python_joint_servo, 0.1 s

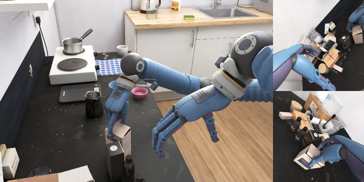R joints 65 47 -31 92 77 -84 -16, 824 -378 907, 2 3 -100, 71 70 4, 35, tips 15 9 144, 15 81 142, 7 36 71, -9 34 61. L joints 122 21 -91 103 -103 87 -98, 701 -93 1084, 0 0 -100, -100 0 0, 116, tips 15 27 139, 23 -111 142, 6 -111 142, -11 -111 137. Torso joints 233. Camera 896 261 1455, -17 -84 -52, -98 20 1
right.servo_j([1.131, 0.821, -0.537, 1.607, 1.344, -1.464, -0.276])
right.gripper.move(0.035)
right.move_thumb(0.015, 0.009, 0.144)
right.move_index(0.015, 0.081, 0.142)
right.move_middle(0.007, 0.036, 0.071)
right.move_ring(-0.009, 0.034, 0.061)
left.servo_j([2.137, 0.358, -1.585, 1.790, -1.806, 1.525, -1.702])
left.gripper.move(0.116)
left.move_thumb(0.015, 0.027, 0.139)
left.move_index(0.023, -0.111, 0.142)
left.move_middle(0.006, -0.111, 0.142)
left.move_ring(-0.011, -0.111, 0.137)
torso.move(0.233)

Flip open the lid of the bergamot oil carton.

right.servo_j([1.221, 0.787, -0.616, 1.550, 1.312, -1.600, -0.253])
right.gripper.move(0.020)
right.move_thumb(0.014, 0.013, 0.145)
right.move_index(0.015, 0.075, 0.141)
right.move_middle(0.007, 0.036, 0.069)
right.move_ring(-0.009, 0.034, 0.060)
